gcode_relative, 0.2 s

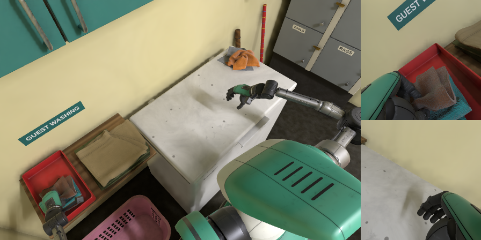R 494 -303 1001, 11 14 -98, 99 12 12, 49, tips 14 15 124, 21 79 125, 4 79 125, -13 80 122, -28 82 110. L 544 600 889, 30 2 -95, -93 -21 -29, 0, tips 16 -37 124, 16 -57 124, 7 -45 63, -10 -43 56, -22 -42 51. Base. Camera 5 263 1906, 50 -26 -83, -52 -85 -4

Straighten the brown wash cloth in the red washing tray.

T1 G91 G1 X0.0 Y0.0 Z0.0 A0.0 B0.0 C0.0 S49.4
T2 G91 G1 X2.7 Y0.1 Z9.1 A0.4 B-0.7 C0.1 S0.0
